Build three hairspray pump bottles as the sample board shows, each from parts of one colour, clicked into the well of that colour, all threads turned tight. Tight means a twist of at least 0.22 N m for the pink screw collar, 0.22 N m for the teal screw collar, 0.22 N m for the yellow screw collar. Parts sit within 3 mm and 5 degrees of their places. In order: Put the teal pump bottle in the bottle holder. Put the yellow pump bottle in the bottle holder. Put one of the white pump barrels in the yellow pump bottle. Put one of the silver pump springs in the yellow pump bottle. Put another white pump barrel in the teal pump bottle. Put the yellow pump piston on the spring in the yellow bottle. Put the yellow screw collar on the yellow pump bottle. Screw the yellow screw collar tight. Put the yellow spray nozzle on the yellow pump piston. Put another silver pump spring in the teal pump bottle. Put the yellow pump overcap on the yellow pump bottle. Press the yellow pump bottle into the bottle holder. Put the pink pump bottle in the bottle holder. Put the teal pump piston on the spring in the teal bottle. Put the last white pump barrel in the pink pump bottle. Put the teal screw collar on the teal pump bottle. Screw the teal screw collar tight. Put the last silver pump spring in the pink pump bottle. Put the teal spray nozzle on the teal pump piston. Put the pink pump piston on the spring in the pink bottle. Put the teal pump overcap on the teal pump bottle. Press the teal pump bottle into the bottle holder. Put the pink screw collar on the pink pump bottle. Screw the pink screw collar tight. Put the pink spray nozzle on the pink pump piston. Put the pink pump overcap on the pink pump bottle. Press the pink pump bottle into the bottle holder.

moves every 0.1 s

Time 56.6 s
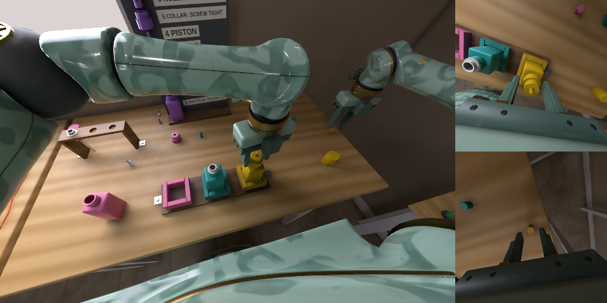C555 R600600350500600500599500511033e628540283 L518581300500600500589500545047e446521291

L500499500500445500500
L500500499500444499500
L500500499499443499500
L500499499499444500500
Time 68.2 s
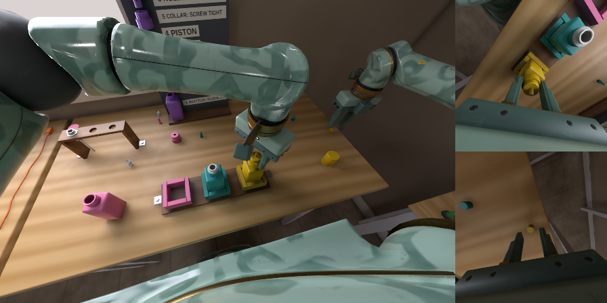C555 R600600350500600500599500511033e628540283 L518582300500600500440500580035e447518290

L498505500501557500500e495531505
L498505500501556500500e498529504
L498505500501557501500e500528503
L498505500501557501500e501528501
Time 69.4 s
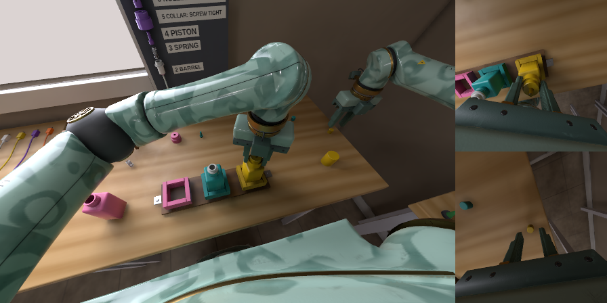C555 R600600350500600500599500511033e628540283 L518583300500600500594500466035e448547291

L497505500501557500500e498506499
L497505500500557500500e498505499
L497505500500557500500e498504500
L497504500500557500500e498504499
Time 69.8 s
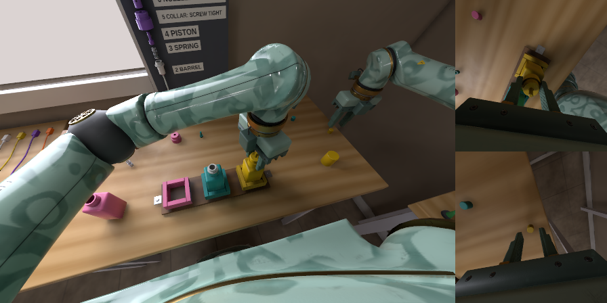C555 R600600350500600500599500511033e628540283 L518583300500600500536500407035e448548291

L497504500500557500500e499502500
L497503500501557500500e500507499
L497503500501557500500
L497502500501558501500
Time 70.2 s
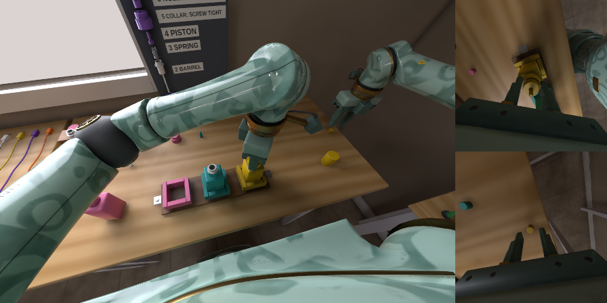C555 R600600350500600500599500511033e628540283 L518583300500600500454500411035e449550290

L497502500501545501500
L499502499500523500500
hold
hold
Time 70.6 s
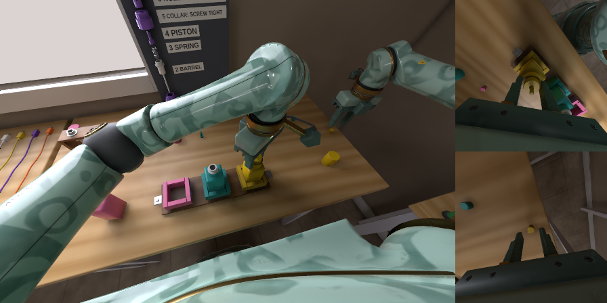C555 R600600350500600500599500511033e628540283 L517583300500600500431501428035e450554289

R499507499 L500502497500503501518
R499513499
R499514499 L500502498
R500512499
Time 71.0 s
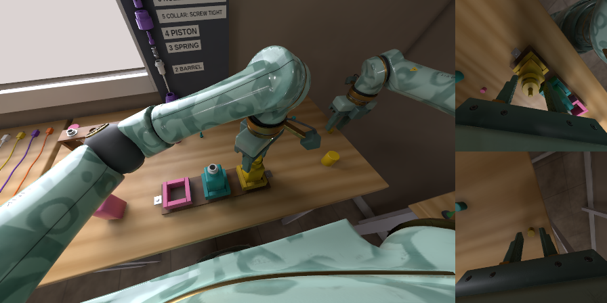C555 R600605350500600500599500511033e628541283 L518583300500600500429500429053e451554289

R500509499
R500507500 L499499500500497500500
R499505500 L500497500500480500500
R499503500500500500467 L500494499500462500500e495484504
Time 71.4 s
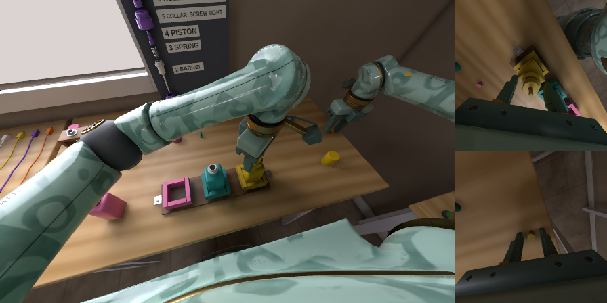C555 R600608350500600500599500511030e627542283 L517583300499600500445500416053e450552290

R500501499 L500489499500451499500e494477505
R500501499 L500485499500450499500
L499479500499467500500
L497474501499488500500
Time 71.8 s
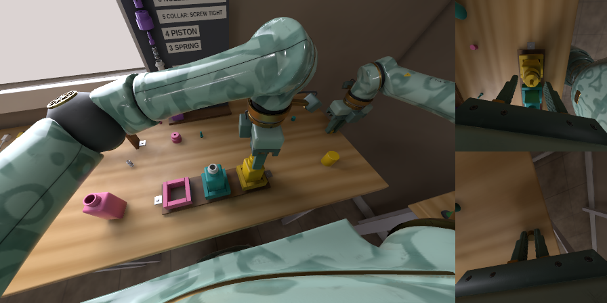C555 R600608350500600500599500511015e627542283 L517575300500600500500500400053e448540292

L489475505500495498500
R500499499 L478481510500492497500
R498489498 L465489517500488496500
R494476496 L455496522501485495477
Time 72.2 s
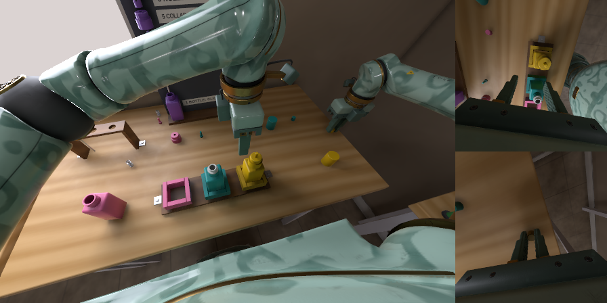C555 R599605349500600500599500511014e627542283 L505568306505600501515500401050e437534292

R482470488500499500500 L449500525501484494500
R470469480 L447501526501483495500
R462469475499498500500 L447501527502483495500e456516486
R459468472499498500500 L447502527502483495500
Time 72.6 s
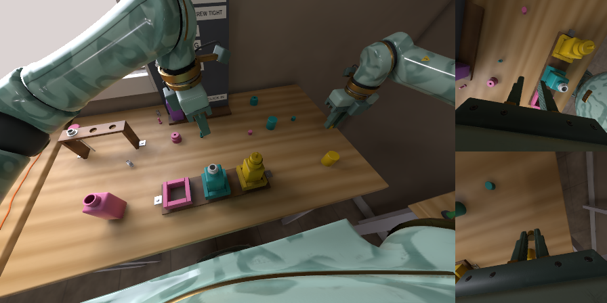C555 R586592341500600501599500513014e629539281 L483569317513599506539500408030e416540287

R457468471499498500500 L447502527503483495500
R457468471 L448502527503483495500
R457468471499498500500 L447502528504483495500
R456469471 L447503528504483496500
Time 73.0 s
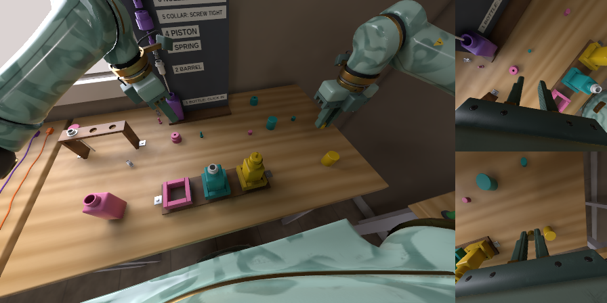C555 R567578328501600501599499515014e626538286 L460570330519597515562500421030e401546279

R455472471499499500500 L449506529504483496500
R454476470499498500500 L451510531505483496500
R453480469 L454515531505483496500
R451485468499498501500 L457520531505483497500
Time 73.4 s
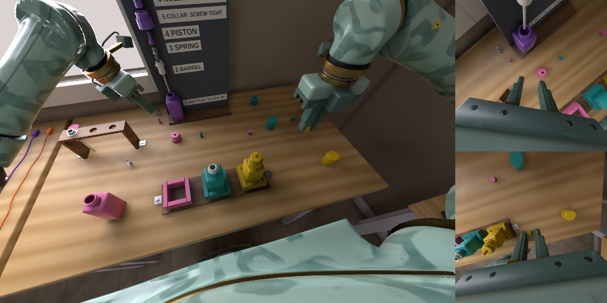C555 R547568315501600501598499517014e616537299 L438575343520595526580499440030e395553273

R449491467499498501500 L464528533505485498500
R450496467499498500500e451497536 L473534535504489499500
R453498470e449496531 L483534536503491499500
R458500473500499501500e451499525 L491528537502492500500
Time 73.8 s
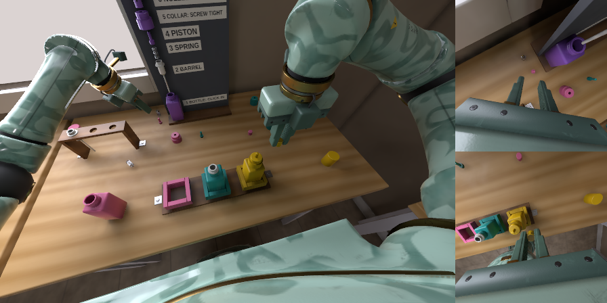C555 R526566302501600500598499520014e595536314 L427589359518593533589499454030e399560273

R471504480500499501500e466500515 L500518539501493501500
R484506489e482502507 L506511539501494501500
R494505495 L508511528501496501500
R498502498 L506514514501498501500
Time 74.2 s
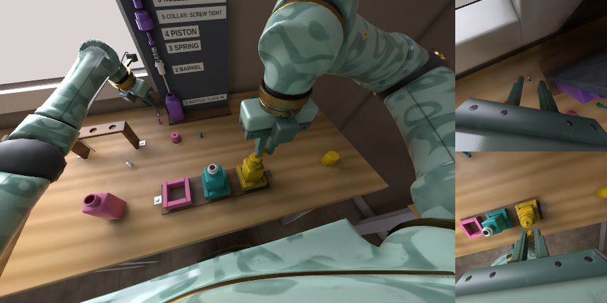C555 R520568298500600500598500521014e585537319 L428595372515593534592500461030e412556282

L503509505
hold
hold
L501499500500500500500
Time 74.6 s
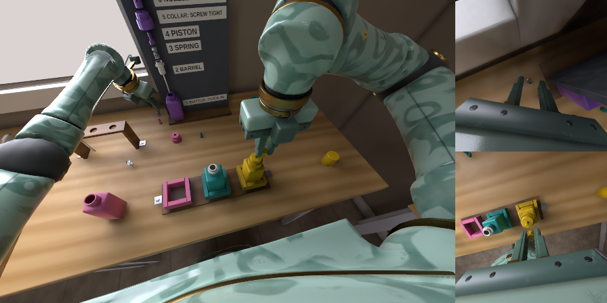C555 R520568298500600500598500521014e585537319 L428597373514593534592500462030e414556283

hold
hold
L501499499
hold
hold
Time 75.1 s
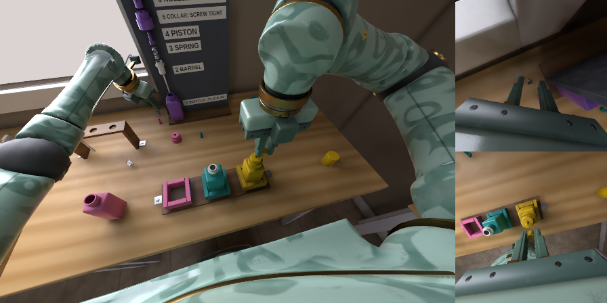C555 R520568298500600500598500521014e585537319 L429597373514593534592500462030e414556283

hold
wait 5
R497501503
R495502507
R495502507
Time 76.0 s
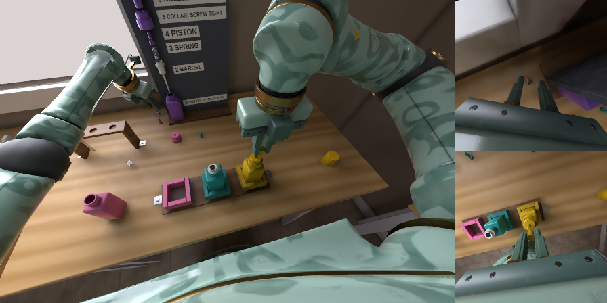C555 R519569300500600500598500521014e585537319 L429597373514593534592500462030e414556283

R497502505
R498502503
R499503501
R499504500
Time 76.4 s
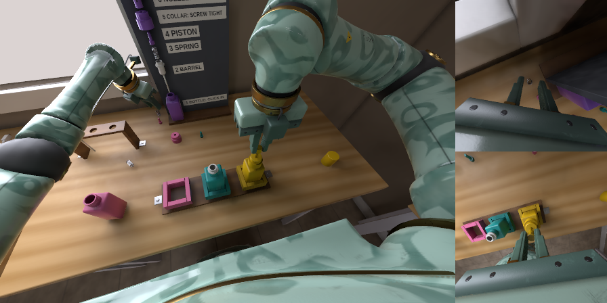C555 R518570301500600500598500521014e584537319 L429597373514593534592500462030e414556283

R500505500
R500506499
R500506499
R500507499
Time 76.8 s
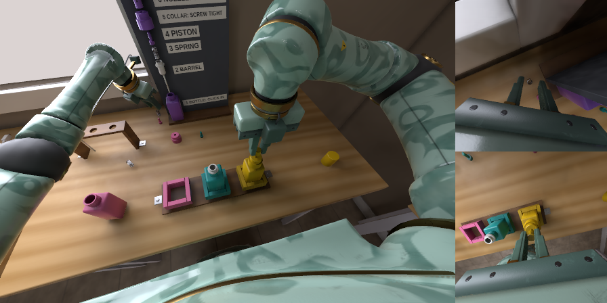C555 R518573301500600500598500521014e584539319 L429597373514593534592500462030e414556283

R500509500
R501512500
R501513500
R501511500
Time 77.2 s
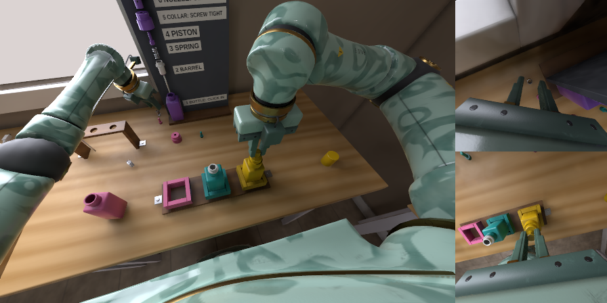C555 R518574302500600501598500520014e585540319 L429597374514593534592500462030e414556283

hold
R501507500
R501504500
hold
hold
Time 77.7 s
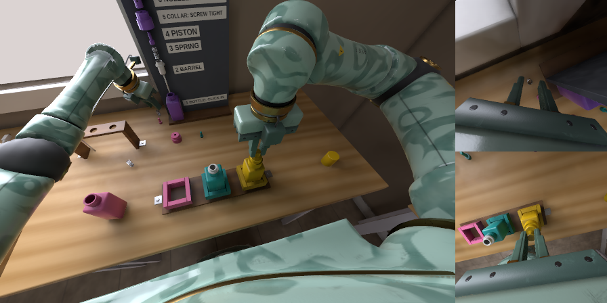C555 R518574301500600500598500521014e585540319 L429597373514593534592500462030e414556283

hold
hold
R500501499 L500503501500491500500
R500499499499500500519 L500506501500484500500
L500506501500486500500
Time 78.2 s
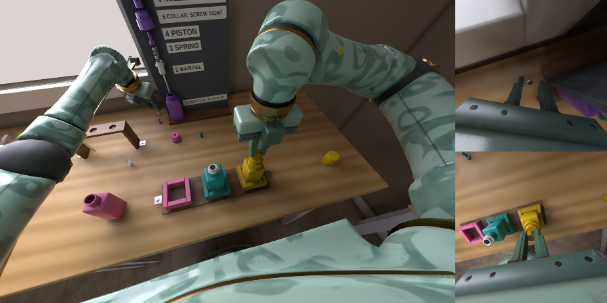C555 R518574301500600500598500521014e585540319 L429598374510593536596500473030e414558283

R501499500500500500500 L500506500500491500500
L500510499
L500512499
L500509499
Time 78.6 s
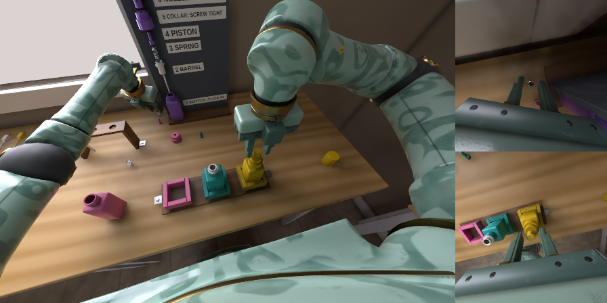C555 R518574301500600500598500521033e585540319 L428602374507593536598500481030e415559282

R500498499 L501504500500500500479
R501488499 L500501500
R504478500500499500500 L500500500
R516481503500497500500 L500500499
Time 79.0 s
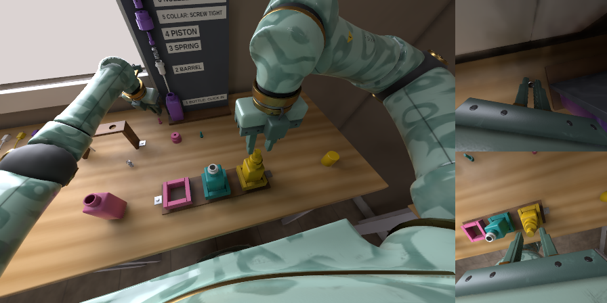C555 R518569301500600500598500521033e585536319 L428604374507593536598500481012e415560282

R531490506500496500500
R547497510500494500500 L501500499500500500497
R557502512500493500520 L501498499
R559509512500493500500 L500488497
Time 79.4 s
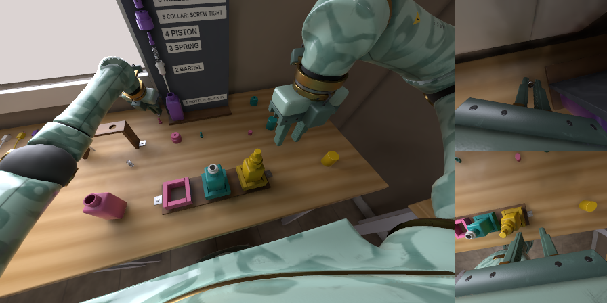C555 R537567306499600500596501529042e607534307 L429603374507593536598500481012e415560282

R558515512500493499500 L499475493
R557520512500493499500 L496467479
R557524512500493500500 L493464465500501500500
R555526511500494500500 L492463456
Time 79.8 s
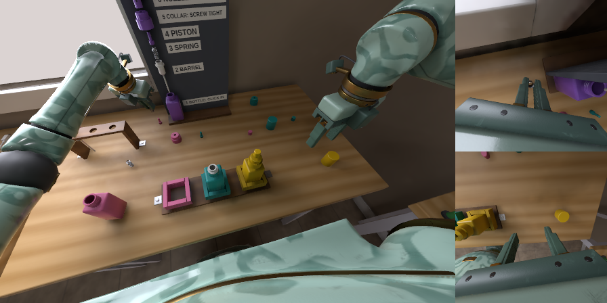C555 R562575311499600499592501539053e628534283 L427591365507593537598500480012e405560277

R553526511501494499500 L492463452500501500500
R547526510501494499500 L493463451499502500500
R539525509501495499500 L494463451
R523525505500496499500 L502465450499501499500
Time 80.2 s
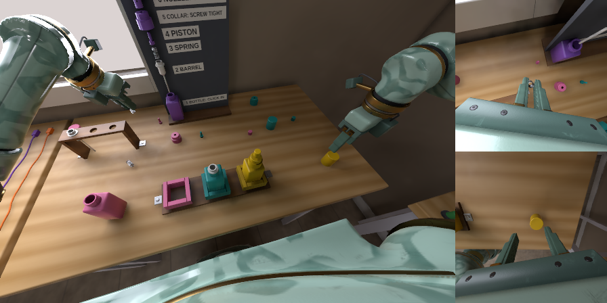C555 R583587316500600500588500547053e635532265 L424574344507593537598501478012e390557267

R509524502 L512469449499502499500
R502516501 L525476451
R500505500501500500500 L537484455
L546490460499502500500
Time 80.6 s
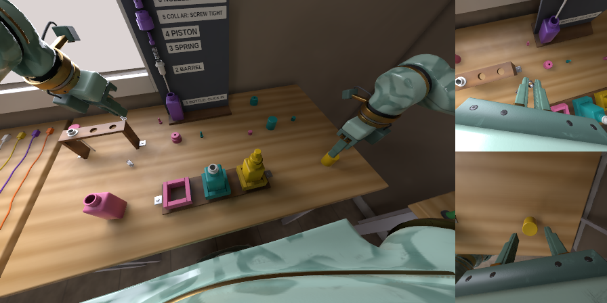C555 R585593316500600500587500549053e636532264 L434564323508592537597501477012e382547261

L551496465
R500500500 L554499468498502499500
L555499468
L556499467499502499500
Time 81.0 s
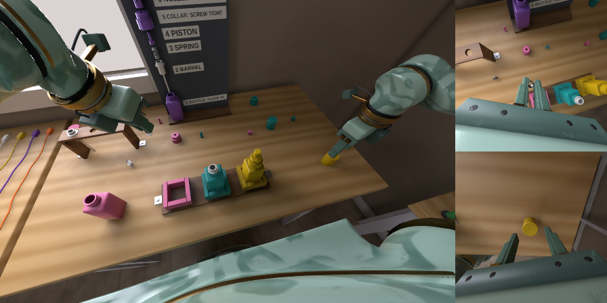C555 R585593316500600500587500549053e636532264 L456563309509593536597501475012e387539269

L556500468e535480531
L556500468499502499500e541479531
L554500469e545476528
L548501471e545478523
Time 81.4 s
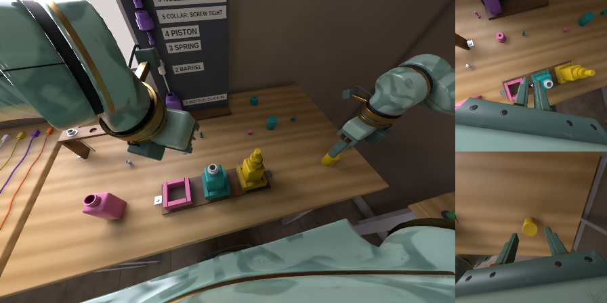C555 R585593316500600500587500549053e635532264 L480563295510593536596501473012e404529282

L539504476500501499500
L525511485500502499500
L511517493
L503512498
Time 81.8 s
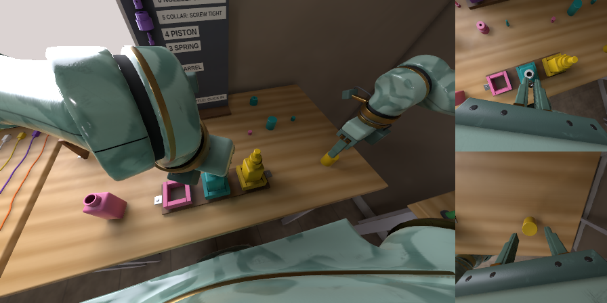C555 R585594316500600500587500549053e635532264 L491568289510593536596500471012e416527287

hold
L500500499
hold
hold
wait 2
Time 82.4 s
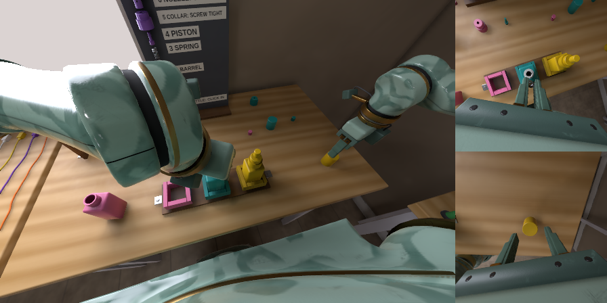C555 R585594316500600500587500549053e635532264 L491569289511593536596500471012e416528287

R499506500 L500501505
R498513500 L500503510
R498518500 L499504511
R499519500 L499503508
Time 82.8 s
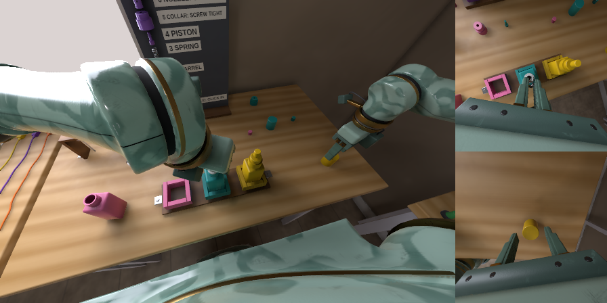C555 R585599317500600500587500549053e635533265 L491570292511593535596500471012e415531287

R500517499 L500503505
R500512499 L500503503
R500507499 L500506501
R500504500500500500460 L500509499
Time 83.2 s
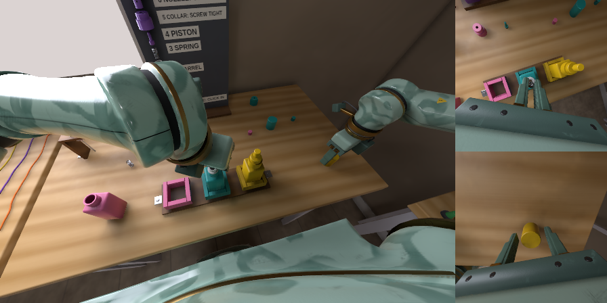C555 R585605316500600500587500549053e635534266 L491572294511593536596500471012e415534287

R500502500500500500460 L500511499e501512500
R500501500500500500464 L500511499e501513500
L500508500e501509500
L500504500500500500518e501504500
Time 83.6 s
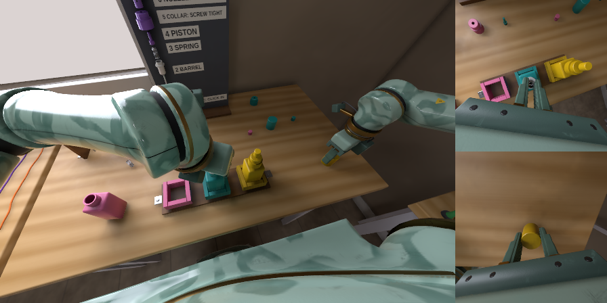C555 R585605317500600500587500549034e635534267 L491576294511593536596500471012e415538287

Le501502500
R499499499 L500501499
R498488499
R494474497500501500500
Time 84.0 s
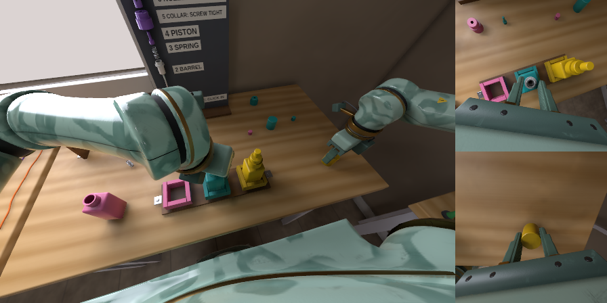C555 R584603316500600500587500549034e635533266 L491577293511593536596500471030e415539287

R481465492500503500500
R469461489500504500500 L499498500
R461459487500505500500 L496491500499499501500
R458459486499505500500 L491484499498497501500
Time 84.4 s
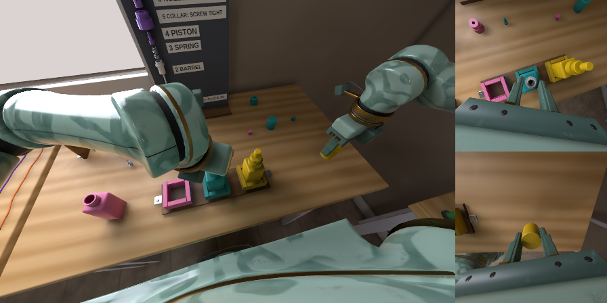C555 R572586312500600501590500543034e633534272 L491575294510593535596500471030e415537287

R458459485499505500500 L478488499496496501500
R457459484499505500500e474495547 L463496499494495501500
R454462484499505500500e466491551 L450502499493493501500
R451466484500506500500 L443504498492491502540
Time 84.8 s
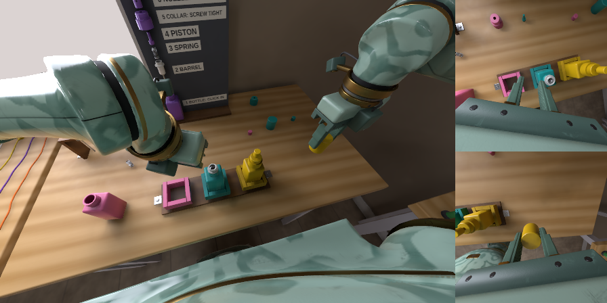C555 R554569306500600500593500536034e622533292 L476573293506596528598499479030e401534280

R448474482500506500500 L441504495491491502540e453504464
R446482481499505500500 L441504492491492502540e454506459
R446490482499505500500 L441504488491492502512e459504456
R452497484500504500500 L443503483491491502500
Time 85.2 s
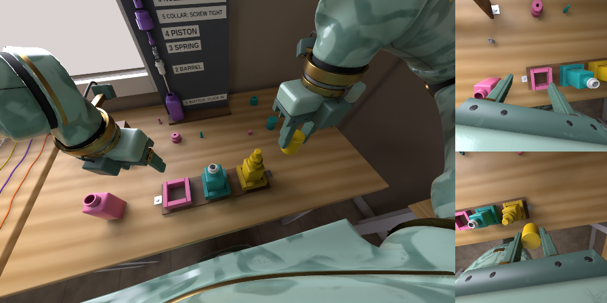C555 R531560298501600500596499528034e597530313 L451575290502599516600500492072e382536262

R467503488500503501500 L447501475491491501500
R481507493 L451500470491492501500
R492505496 L459500472492493501500
L469501478494494500500
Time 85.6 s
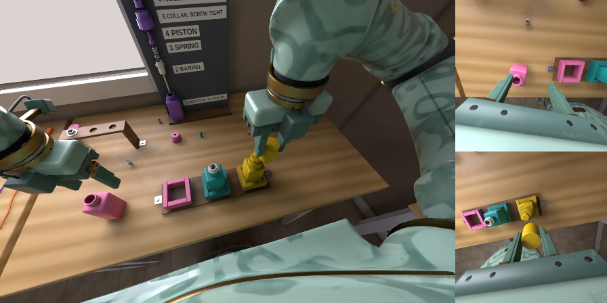C555 R521562295500600500597500526034e585532319 L429575279500600504600500505072e369535240

L482507487496497500500
R501500500 L492513494498499501500
L498509498
hold
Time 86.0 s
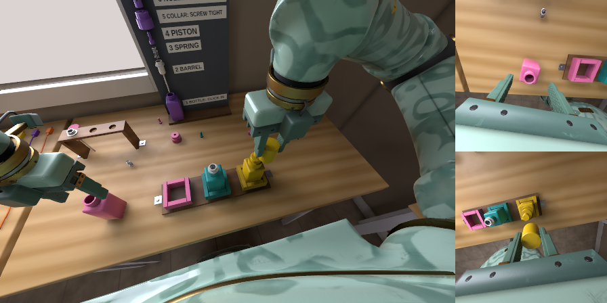C555 R521562295500600500597500526034e585532319 L425579275500600500600500507072e367536233

L500500500
hold
hold
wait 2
R495501509
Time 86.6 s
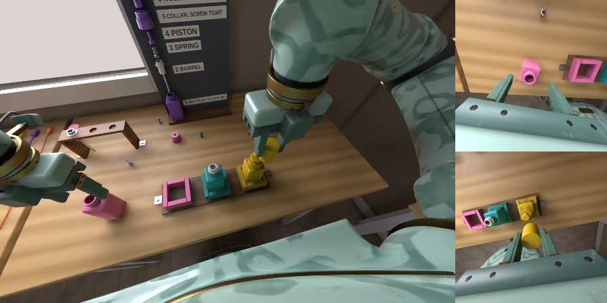C555 R521562295500600500597500526034e585532319 L424579275500600500600500507072e367536233

R491503517500499500500
R492504515
R495505509
R498507503
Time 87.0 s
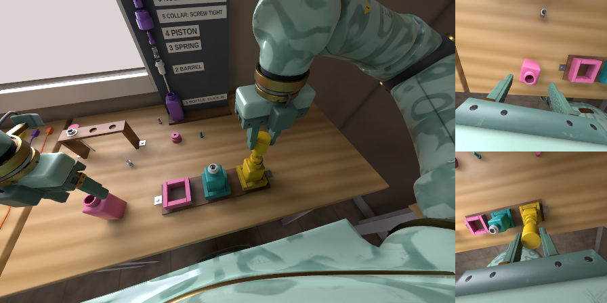C555 R518564301500600500596500527034e584532319 L424579275500600500600500507072e367536233

R500511500500500500500
R500516500
R500518500
R501516500
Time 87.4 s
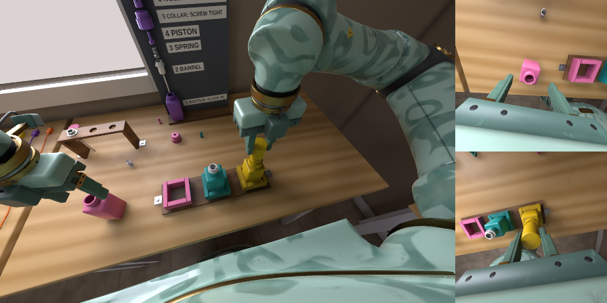C555 R518571301500600500596500527034e585536319 L424579275500600500600500507072e367536233

R501512499
R500509499
R500509500
R500509500
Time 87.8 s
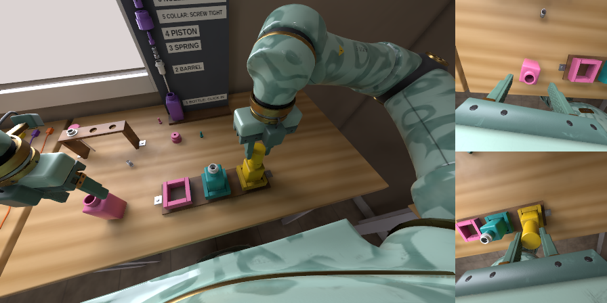C555 R518575301500600500596500527034e586538319 L424579275500600500600500507072e367536233

R500512500
hold
hold
R500507500
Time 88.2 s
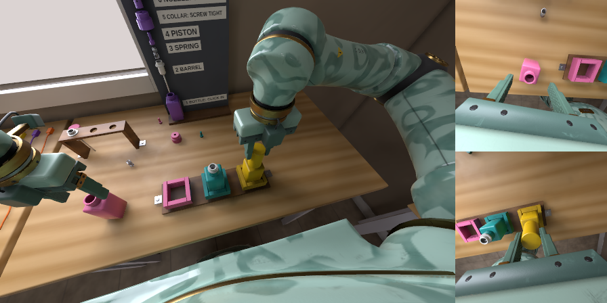C555 R518575301500600500596500526034e586539319 L424579275500600500600500508072e367537233

R500504500
R500503500
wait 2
R500502500
R500501499500500500500
